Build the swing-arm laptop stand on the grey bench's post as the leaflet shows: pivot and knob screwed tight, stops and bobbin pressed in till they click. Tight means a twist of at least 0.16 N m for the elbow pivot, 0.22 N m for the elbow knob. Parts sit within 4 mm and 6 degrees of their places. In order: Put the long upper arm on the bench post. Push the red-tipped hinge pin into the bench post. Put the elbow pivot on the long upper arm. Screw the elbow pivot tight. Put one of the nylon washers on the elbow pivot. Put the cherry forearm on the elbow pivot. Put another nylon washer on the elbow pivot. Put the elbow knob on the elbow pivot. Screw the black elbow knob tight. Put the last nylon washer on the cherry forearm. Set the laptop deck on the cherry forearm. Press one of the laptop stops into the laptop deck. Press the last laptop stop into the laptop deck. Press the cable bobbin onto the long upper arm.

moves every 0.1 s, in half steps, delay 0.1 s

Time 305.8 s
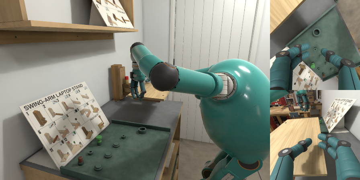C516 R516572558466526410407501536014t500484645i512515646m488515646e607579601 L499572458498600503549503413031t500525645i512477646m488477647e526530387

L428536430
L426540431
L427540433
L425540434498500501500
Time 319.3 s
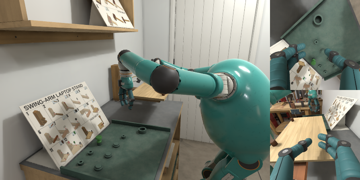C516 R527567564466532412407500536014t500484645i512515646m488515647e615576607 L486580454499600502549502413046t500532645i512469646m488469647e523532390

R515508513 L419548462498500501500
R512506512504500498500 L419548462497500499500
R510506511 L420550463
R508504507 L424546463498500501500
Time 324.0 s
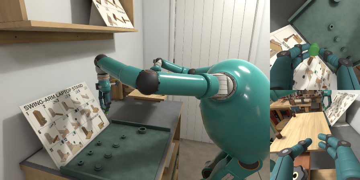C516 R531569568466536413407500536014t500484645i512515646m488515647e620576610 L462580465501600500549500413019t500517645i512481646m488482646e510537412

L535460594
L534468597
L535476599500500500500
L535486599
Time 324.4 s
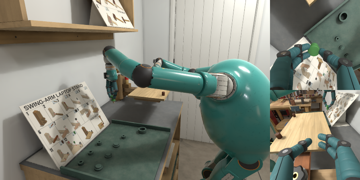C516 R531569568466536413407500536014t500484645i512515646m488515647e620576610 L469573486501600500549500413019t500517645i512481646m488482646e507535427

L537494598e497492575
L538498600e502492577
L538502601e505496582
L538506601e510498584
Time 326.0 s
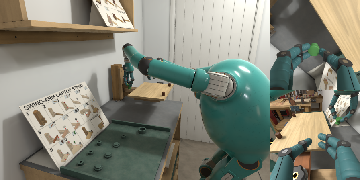C516 R532569568466536413407500536014t500484645i512515646m488515647e620575610 L488574540500600500548500413019t500517645i512481646m488482646e516534473

B505480456
B506474445
B506473441
B505476447
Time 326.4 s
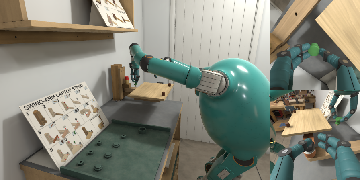C516 R548569591454536419413500549014t500484645i512515646m488515647e638575618 L502574569501600500536500407019t500517645i512481646m488482646e518534495

B504482459
B502490477
hold
hold
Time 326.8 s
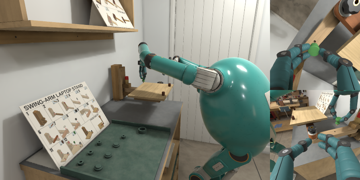C516 R564569605446535424419500558014t500484645i512515646m488515647e659575623 L515574588500600499526499403019t500517645i512481646m488482646e525533517

hold
hold
hold
hold
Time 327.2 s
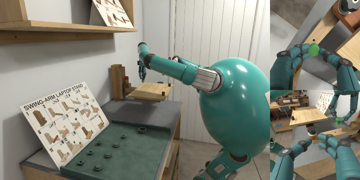C516 R562569604446536424418500558014t500484645i512515646m488515647e659575623 L514574587500600500526500403019t500517645i512481646m488482646e524534516

hold
hold
L500506500
L500514500503500500500
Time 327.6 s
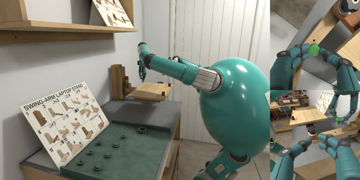C516 R563569604446536424418500558014t500484645i512515646m488515647e659575623 L514574587500600500526500403019t500517645i512481646m488482646e524534516

L499524498506500500500
L497528497507500502500
L497526497506500500500
L499518498504500499500
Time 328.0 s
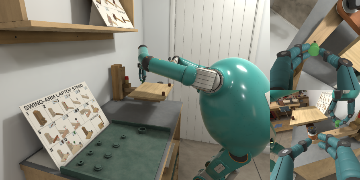C516 R563569604446536424418500558014t500484645i512515646m488515647e659575623 L513580587499600504526504404019t500517645i512481646m488482646e520537512

hold
hold
Lt500478490i500521491
hold
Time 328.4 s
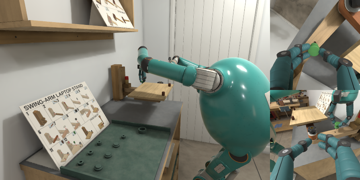C516 R563569604446536424418500558014t500484645i512515646m488515647e659575623 L513581587500600505526505404019t500517645i512481646m488482646e520538512

hold
L500502500
L500504500
L500508500
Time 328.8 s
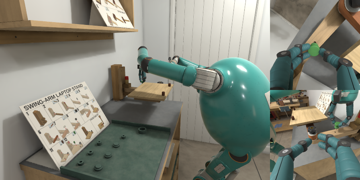C516 R563569604446536424418500558014t500484645i512515646m488515647e659575623 L513581587500600505526505404019t500517645i512481646m488482646e520538512

L500510500498500501500
L501510502
L501510502
L500510500
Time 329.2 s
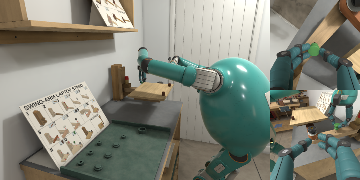C516 R563569604446536424418500558014t500484645i512515646m488515647e659575623 L513583587499600504526504404019t500517645i512481646m488482646e520539512

L502508499501500502500
L500508500
L500508500
L500506500
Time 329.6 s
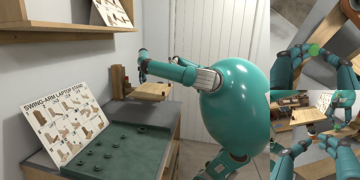C516 R563569604446536424418500558014t500484645i512515646m488515647e659575623 L514585587499600505526505404019t500517645i512481646m488482646e519540512

L500506500
L500506500
L500506500
L500508500
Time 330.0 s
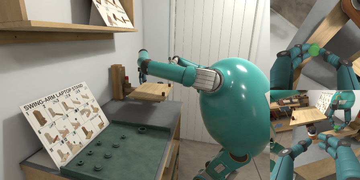C516 R563569604446536424418500558014t500484645i512515646m488515647e659575623 L514586587499600505526505404019t500517645i512481646m488482646e519541511

L500512500
L500512500
L500510500
L500508500
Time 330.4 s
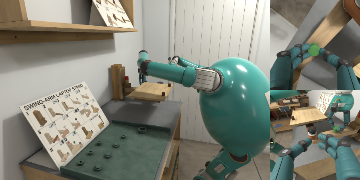C516 R563569604446536424418500558014t500484645i512515646m488515647e659575623 L514589587499600505526505404019t500517645i512481646m488482646e519542511

L500510500
L500512500
L500516500
L500518500
L500520500497500500500
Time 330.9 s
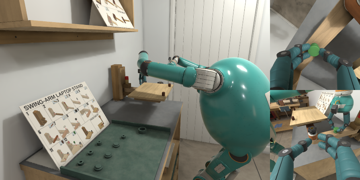C516 R563569604446536424418500558014t500484645i512515646m488515647e659575623 L514589587498600505526506404019t500517645i512481646m488482646e518543511

hold
Lt500474487i500520492
L500518500
hold
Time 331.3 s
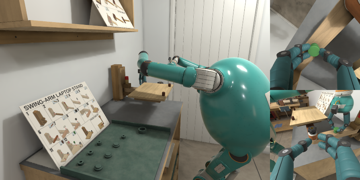C516 R563569604446536424418500558014t500484645i512515646m488515647e659576623 L513589587498600505526505404019t500517645i512481646m488482646e519543511

Li500521492
Lt500480491i500516494m500516494
L501512502t500493498i500506499m500506499
L501506502t500501500i500499500m500499500
L501500502t500502500i500498500m500498500
L500496500t500503500i500497500m500497500
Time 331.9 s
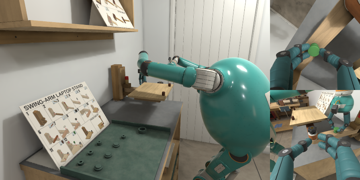C516 R563569604446536424418500558014t500484645i512515646m488515647e659576623 L513589587498600505526505404021t500518645i512480646m488481646e519543512

Lt500503500i500497500m500497500
hold
Lt500503500i500499500
Lm500499500
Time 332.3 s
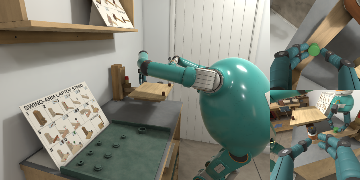C516 R563569604446536424418500558014t500484645i512515646m488515647e659575623 L513589587499600504526504404029t500523645i512476646m488477646e519543512

Rt500495500i500505500m500504499 L501498502t500505500i500497500m500496500
R500500500t500487500i500513500m500513499 L501488502t500511500i500491500m500490500
R500496500t500485500i500515500m500515500 L502472499
R500490500 L502446496
R500484500 L504422492e509454498
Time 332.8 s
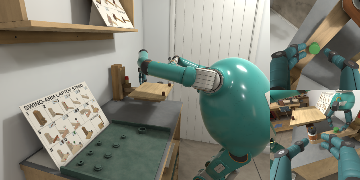C516 R563568604446536424418500558039t500471645i512527647m488527646e658575623 L514584587498600504526504404047t500533645i512469646m488468646e520539512

R500482500m500502500 L511412485e508448494
R500484500 L514418480e505456490
R500490500 L511442483
R500494500 L507464489
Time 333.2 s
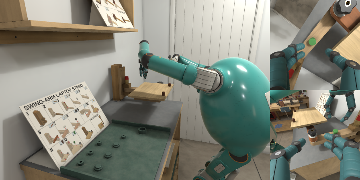C516 R563564604446536424418500558045t500468645i512531647m488530647e658573624 L516566583498600505526505404050t500534645i512467646m488467646e521530510

L503484495
hold
hold
hold
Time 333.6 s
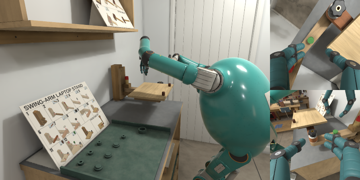C516 R563564604446536424418500558045t500468645i512531647m488530647e658573624 L517563582499600504526505404050t500534645i512467646m488467646e521529510

hold
hold
hold
hold
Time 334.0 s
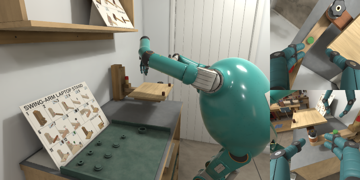C516 R563564604446536424418500558045t500468645i512531647m488530647e658573624 L517563582499600504526505404050t500534645i512467646m488467646e521529510

hold
hold
hold
hold
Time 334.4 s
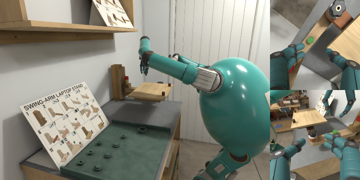C516 R563564604446536424418500558045t500468645i512531647m488530647e658573624 L517563582499600504526504404050t500534645i512467646m488467646e521529510

done
